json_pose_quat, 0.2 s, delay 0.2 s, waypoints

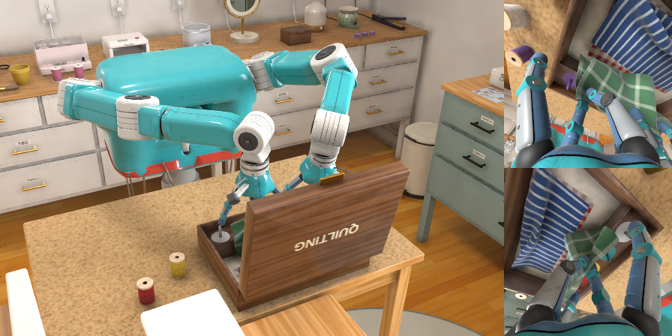R 547 28 122, -7 4 -100, -99 13 8, 0, tips 0 -7 126, 75 0 122, 0 6 127, -75 0 122. L 537 175 122, -25 0 -97, 95 -21 -25, 0, tips 0 6 125, 76 0 122, 0 -6 128, -75 0 122. Base. Camera 1425 -346 794, -80 33 -50, 39 92 0
{"right": {"position": [0.547, 0.028, 0.122], "rotation": [0.013, 0.658, -0.752, -0.040], "gripper": 0.000, "thumb": [0.000, -0.007, 0.126], "index": [0.075, 0.000, 0.122], "middle": [0.000, 0.006, 0.127], "ring": [-0.075, 0.000, 0.122]}, "left": {"position": [0.537, 0.175, 0.122], "rotation": [0.080, -0.771, -0.624, 0.100], "gripper": 0.000, "thumb": [0.000, 0.006, 0.125], "index": [0.076, 0.000, 0.122], "middle": [0.000, -0.006, 0.128], "ring": [-0.075, 0.000, 0.122]}, "base": [0.000, 0.000, 0.000]}

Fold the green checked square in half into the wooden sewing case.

{"right": {"position": [0.555, 0.030, 0.110], "rotation": [-0.011, 0.683, -0.729, -0.026], "thumb": [0.000, 0.012, 0.115], "middle": [0.000, -0.023, 0.111], "ring": [-0.076, 0.000, 0.122]}, "left": {"position": [0.543, 0.177, 0.111], "rotation": [0.081, -0.782, -0.611, 0.090], "thumb": [0.000, -0.013, 0.114], "index": [0.075, 0.000, 0.122], "middle": [0.000, 0.022, 0.111], "ring": [-0.076, 0.000, 0.122]}, "base": [0.000, 0.000, -0.001]}
